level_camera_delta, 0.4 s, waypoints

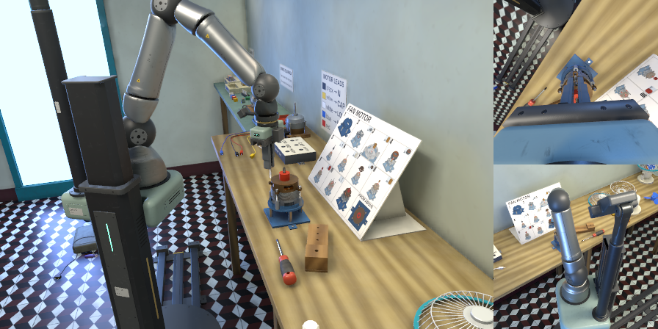R 36 447 1094, 0 100 0, 56 0 83, 7. Base. Camera 610, -2 38 93, 100 7 0

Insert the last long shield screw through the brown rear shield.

R497513499503500494493
